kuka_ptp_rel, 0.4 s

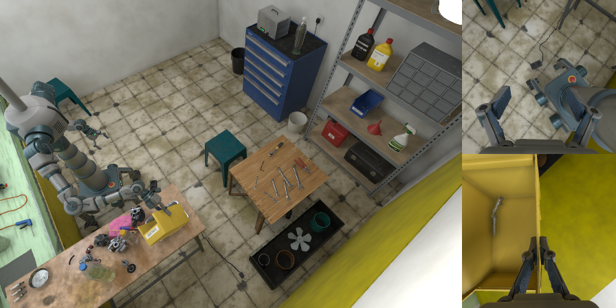R joints 29 59 -20 81 14 -66 112, 562 -683 945, 49 -65 -58, 79 5 61, 2. L joints -47 2 -10 134 8 -60 148, 187 122 713, 40 -28 -87, -59 -80 -1, 96. Torso joints 379. Base. Camera 734 -1247 2302, 18 51 -84, 94 -33 0

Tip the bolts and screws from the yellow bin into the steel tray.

R: PTP_REL {A1 -3.24, A2 -2.07, A3 -4.05, A4 0.24, A5 -18.13, A6 0.68, A7 11.19}
R: GRIP(0.0)
L: PTP_REL {A1 -0.02, A2 0.05, A3 0.04, A4 0.13, A5 0.07, A6 -0.08, A7 0.01}
